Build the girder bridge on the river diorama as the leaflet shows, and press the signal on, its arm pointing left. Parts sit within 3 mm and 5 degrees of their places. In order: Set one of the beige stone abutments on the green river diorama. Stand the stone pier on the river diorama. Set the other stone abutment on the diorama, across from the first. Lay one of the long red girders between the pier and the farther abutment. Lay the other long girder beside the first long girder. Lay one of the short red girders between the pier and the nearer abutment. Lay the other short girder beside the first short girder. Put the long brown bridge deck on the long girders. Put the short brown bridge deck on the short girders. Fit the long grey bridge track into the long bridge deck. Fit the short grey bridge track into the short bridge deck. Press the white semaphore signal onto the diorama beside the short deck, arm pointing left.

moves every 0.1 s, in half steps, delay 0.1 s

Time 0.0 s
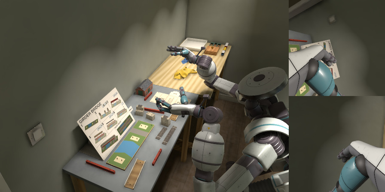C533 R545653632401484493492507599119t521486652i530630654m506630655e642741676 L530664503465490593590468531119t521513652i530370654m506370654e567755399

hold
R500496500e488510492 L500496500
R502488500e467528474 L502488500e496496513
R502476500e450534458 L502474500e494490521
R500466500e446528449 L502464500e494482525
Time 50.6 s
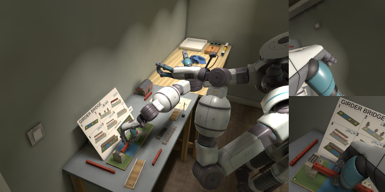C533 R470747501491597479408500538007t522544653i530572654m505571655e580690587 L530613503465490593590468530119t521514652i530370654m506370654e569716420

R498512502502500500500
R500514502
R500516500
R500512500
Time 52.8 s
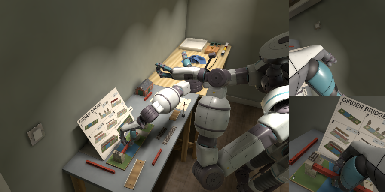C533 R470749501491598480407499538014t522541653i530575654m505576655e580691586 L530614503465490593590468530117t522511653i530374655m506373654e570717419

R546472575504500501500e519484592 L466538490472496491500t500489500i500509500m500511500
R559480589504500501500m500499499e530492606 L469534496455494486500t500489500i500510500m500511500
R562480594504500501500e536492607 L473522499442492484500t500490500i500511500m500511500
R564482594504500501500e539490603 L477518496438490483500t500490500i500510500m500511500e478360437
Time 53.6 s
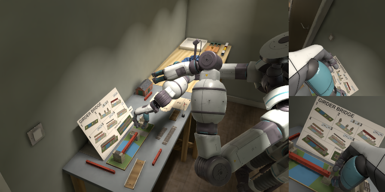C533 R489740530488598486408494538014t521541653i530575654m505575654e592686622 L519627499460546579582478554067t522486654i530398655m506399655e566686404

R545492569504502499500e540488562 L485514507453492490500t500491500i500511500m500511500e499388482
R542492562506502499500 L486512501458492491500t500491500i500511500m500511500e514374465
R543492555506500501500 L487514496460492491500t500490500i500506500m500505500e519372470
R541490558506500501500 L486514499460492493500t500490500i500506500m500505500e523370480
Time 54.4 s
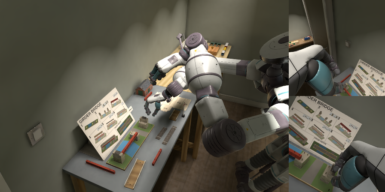C533 R508736558485599494408488538014t521541653i530575654m505575654e609682647 L513635498463588529573508568024t522465653i530421654m506419655e569639400

R559486589507500503500e573482568 L447570487479488498500t501486496i500508498m500505499e517434505
R564486592509502503500e579484567 L437586479494490501500t499504501i500496501m500499501e519460494
R563490592509502503500e585484566 L433594476502490502500e511486492
R562488592509500503500e588482561 L431592478505492503500e495514497
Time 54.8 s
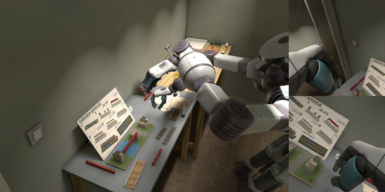C533 R521733577483599500409484538014t521541653i530575654m505575654e624680660 L502650495464593505567522571002t523451649i530431652m506425653e573624402

R562490594511500502500e594484558 L432596482505490503500e484538501
R564490596511502502500e597484554 L432598484505490503500m500499500e481546508
R564490596509502503500e600486549 L432594484503490504500e477546506
R564490596509500503500e606484546 L432594482503490504500e477548510
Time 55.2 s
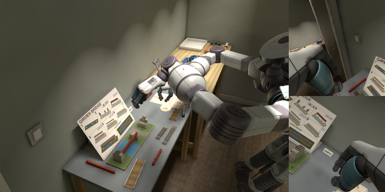C533 R533731596480598507410479537014t521541653i530575654m505575654e643676672 L488668490462593505561521577021t521463653i530421655m506421655e571628403

R564490596509500503500e609484539 L434594484505490505500e476546514
R564490596509502503500e612484535 L434596484505490505500e479546516
R564492594508502501500e613480530 L434596482505490503500e475546517
R564494594506500501500 L432596482503490504500e477550520
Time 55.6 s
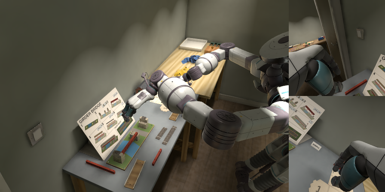C533 R546729616478597513410475536014t521541653i530575654m505575654e665673680 L474687486460592504555520581022t521463653i530421655m506421655e567637405

R564492596507500503500 L434596482503490504500e476560523
R564494596507500503500 L434596484505490503500
R564492596507502503500 L434594484505490503500
R564496596506502501500 L434598482504492501500e479550532
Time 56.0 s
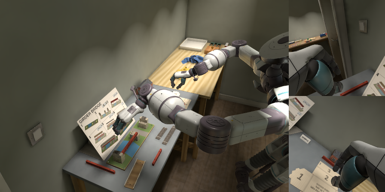C533 R559727635476596517411471535014t521541653i530575654m505575654e690670684 L461705482459591503548519585022t521463653i530421655m506421655e562647410

R564498596506500501500 L434598484504492501500e479546538
R562498594506500501500 L434596484508492499500
R561504591504500501500 L436600483513494494500
R550506576 L433596480518496487500
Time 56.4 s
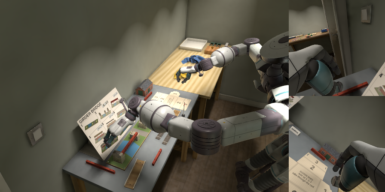C533 R572726655475594522411469534014t521541653i530575654m505575654e713666683 L447724477459591503543516589022t521463653i530421655m506421655e558657417

R536510552 L431596478522498478500e482552546
R519510529 L434594482520500474500e481548560
R506508513 L441588486512500475500
L456576492505498485500
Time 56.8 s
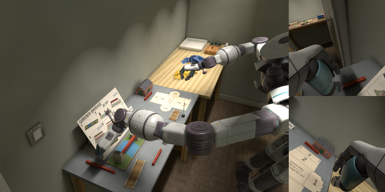C533 R580728666475594523411468534014t521541653i530575654m505575654e726664680 L434743473473595514542499591022t521463653i530421655m506421655e554667427

L473558497501498494500
L487538498
L496518501
hold
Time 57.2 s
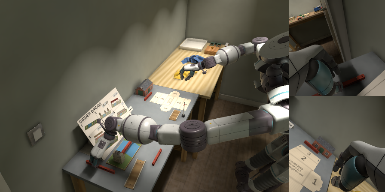C533 R580728667475594523411468534014t521541653i530575654m505575654e726664680 L428754472480597515541494591022t521463653i530421655m506421655e552675438

hold
hold
hold
hold
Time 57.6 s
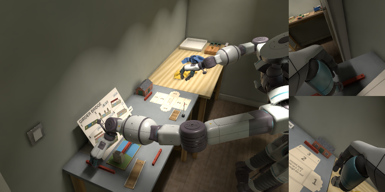C533 R580728667475594523411468534014t521541653i530575654m505575654e726664680 L428755472479597515541494591022t521463653i530421655m506421655e552675438

L501514504500502498500
L499528508
L500542510
L497542507
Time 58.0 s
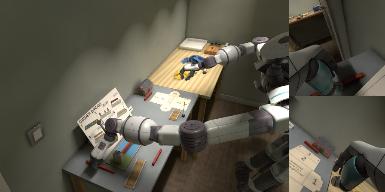C533 R580728667475594523412468534014t521541653i530575654m505575654e726664680 L428758472481597515542494591022t521463653i530421655m506421655e552677440

L498538502
L500526500e500508510
L500512498500500500500
hold
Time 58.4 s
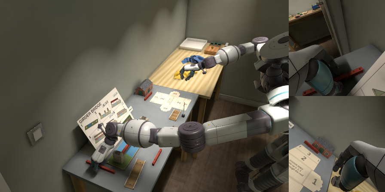C533 R580728667475594523411468534014t521541653i530575654m505575654e726664680 L428765473481597515542494591022t521463653i530421655m506421655e552681443

hold
hold
hold
Lt500497500i500503500m500504500
Lt500496500i500505500m500505500
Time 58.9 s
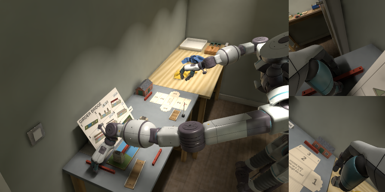C533 R580728667475594523411468534014t521541653i530575654m505575654e726663680 L428766473481597515542494591022t521463653i530421655m506421655e551681443

Li500505500m500505500
Lt500496500i500505500m500505500
Li500505500m500505500
Lt500497500i500505500m500505500
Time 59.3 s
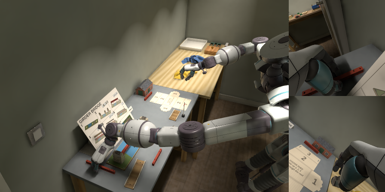C533 R580728667475594523411468534014t521541653i530575654m505575654e726663680 L428766473481597515542494591012t521459653i530427655m506426655e552681443

Lt500501500i500501500m500501500
Lt500496499i500502499m500501499
Lt501492497i500503498m500501498
Lt501490497i500505498m500502498
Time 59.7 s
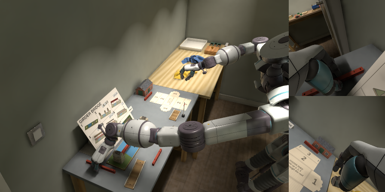C533 R580728667475594523411468534014t521541653i530575654m505575654e726663680 L428766473481597515542494591010t521460653i530429655m506429655e551681443

L500494500m500503499
L500482500i500506498
L500470500
L502464500
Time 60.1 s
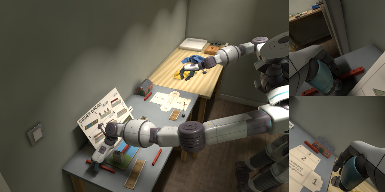C533 R580728667475594523411468534014t521541653i530575654m505575654e726663680 L428765473481597515542494591008t522457652i530429654m506429655e551680443

L502472500
L500486500
hold
L500500500
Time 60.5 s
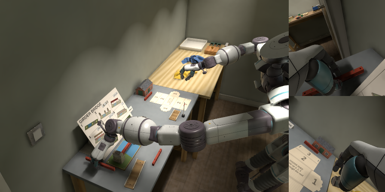C533 R580728667475594523412468534014t521541653i530575654m505575654e726663680 L428759473481597515542494591008t522457652i530429654m506429655e551678441

hold
L502498498
L509492496
L521482492500502500500
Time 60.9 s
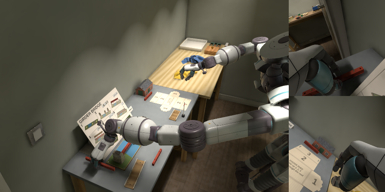C533 R580728667475594523411468534014t521541653i530575654m505575654e726663680 L428759473481597515542494591008t522457652i530429654m506429655e551678441

L538464483498508498500
L555450476498518498500e523454400
L569436477496534499500e535444378
L579430486493548497500e546446374
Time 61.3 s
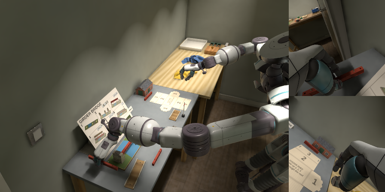C533 R580728667475594522411468534014t521541653i530575654m505575654e726663680 L434753470482597515547495588008t522457652i530429654m506429655e554672428

L577432510493558497500e544454394
L568438538495564497500e538462420
L554454563495566497500e527474448
L542462576495566497500e517482470
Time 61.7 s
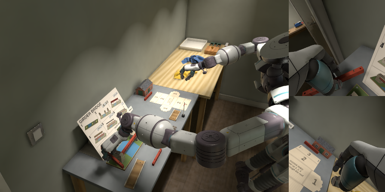C533 R580728667475594523412468534014t521541653i530575654m505575654e726664680 L449739472488598516576499565008t522457652i530429654m506429655e563662406

L533470583498566498500e508488486
L530476586500568498500e505492493
L528484588502568498500e498500502
L525486593504566499500e494500511
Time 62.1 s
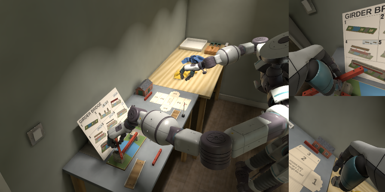C533 R580728667475594522412468534014t521541653i530575654m505575654e726664680 L457734485495599516595499531008t522457652i530429654m506429655e565660402

L524500597506566499500e486508523
L522514598506564501500e485518527
R500502500 L516544576506554501500e485534527
L509562549506542501500e488544523
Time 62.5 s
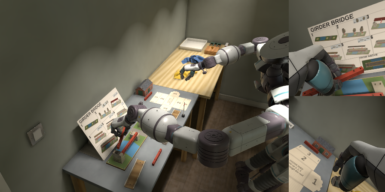C533 R580728667475594523411468534014t521541653i530575654m505575654e726664680 L463733506506598518598498480008t522457652i530429654m506429655e563661406

L502566522506530501500e494544513
L499556508504520501500
L498538500
L500528500502504500500
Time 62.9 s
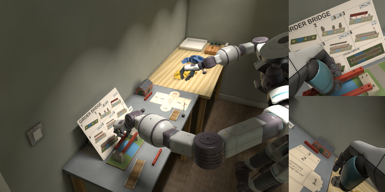C533 R580728667475594523411468534014t521541653i530575654m505575654e726663680 L465743513509598519591499459008t522457652i530429654m506429655e561668409

L500512502
L500506500
hold
hold
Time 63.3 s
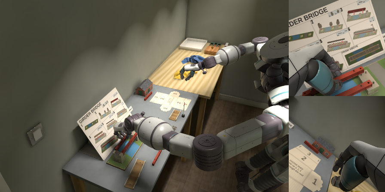C533 R580728667475594523411468534014t521541653i530575654m505575654e726663680 L465748513510598520590500456008t522457652i530429654m506429655e561671410

hold
L500500498
L501500496500498498500
L501502496t500493498m500504498
L501504496
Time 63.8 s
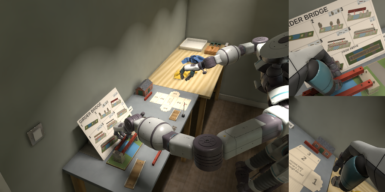C533 R580728667475594523411468534014t521541653i530575654m505575654e726663680 L465748513510598520590499456008t522457652i530429654m506429655e561671410

L500508498
L500510498
L500510500
L500514498
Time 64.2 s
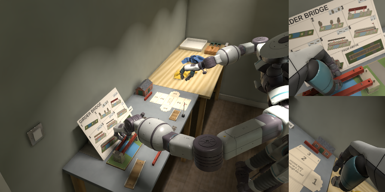C533 R580728667475594523412468534014t521541653i530575654m505575654e726663680 L465749512511597520590499457008t522457652i530429654m505429654e561671410

L498518498
L498516500
hold
L500506498
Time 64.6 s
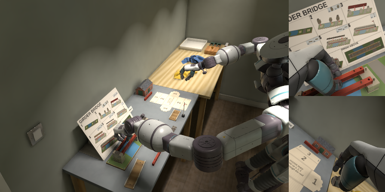C533 R580728667475594523411468534014t521541653i530575654m505575654e726663680 L465752513511597520590499457007t522458653i530430654m505430654e561673410

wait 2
Lt500496499i500502499m500501499
L500504498t500499500i500499500m500500501
L500502500t500501500m500499500
Li500499500
L498500502t500501500i500499500m500499499
L500498500t500501500m500499500
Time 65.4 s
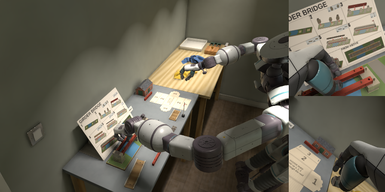C533 R580728667475594523411468534014t521541653i530575654m505575654e726663680 L465752512511598520590499457010t522460653i530429654m505429654e561673410

L502492500
L502488500
L502484500i500499500m500499500e500486498
L502486500t500499500
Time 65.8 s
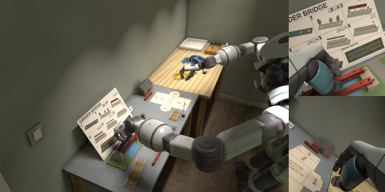C533 R580728667475594523411468534014t521541653i530575654m505575654e726663680 L465751512510597520590499457012t522460653i530428654m505428654e561672410

L500490500t500498500m500499500
Lt500499500i500498500m500497500
Li500498500
Lt500501500i500498500
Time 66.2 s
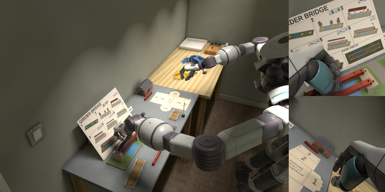C533 R580728667475594523412468534014t521541653i530575654m505575654e726663680 L465749512511597520590499457012t522459653i530427654m505426654e561671410

hold
L500492502
L501480506i500499500
L506472521500500502500
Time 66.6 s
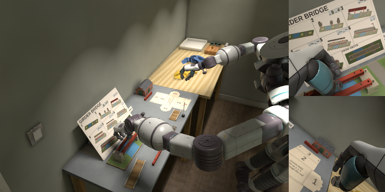C533 R580728667475594523411468534014t521541653i530575654m505575654e726663680 L465749513511597520590499457015t522460653i530425654m505424654e561671410

L512472545499500506500
L518476566499498514500
L521482573497498527500e491482518
L525490571496498535500
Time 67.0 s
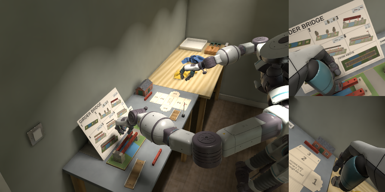C533 R580728667475594523411468534014t521541653i530575654m505575654e726663680 L467743522504598519590505458015t522460653i530424654m505424654e560668412

L526496564495498540500
L524500563497496539500
L524502567497496539500
L525502579500498535500e488548537
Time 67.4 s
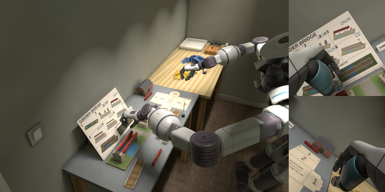C533 R580728667475594523411468534014t521541653i530575654m505575654e726663680 L471741535477596516587528459015t522460653i530424654m505424654e559671414

L526502597502500524500e482540556
L526502607503500514500e478532571
L527504613503502506500e478526581
L526506611504502501500e479520585
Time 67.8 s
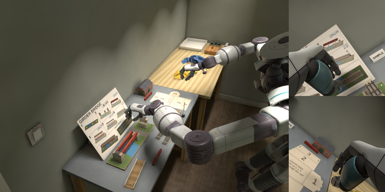C533 R580728667475594523411468534014t521541653i530575654m505575654e726664680 L475741552463591517582541460015t522460653i530424654m505424654e556679425

L526506611506502499500e481518587
L526510609506502497500e484518588
L524508611506504497500e488518590
L524508611504504497500e492518593
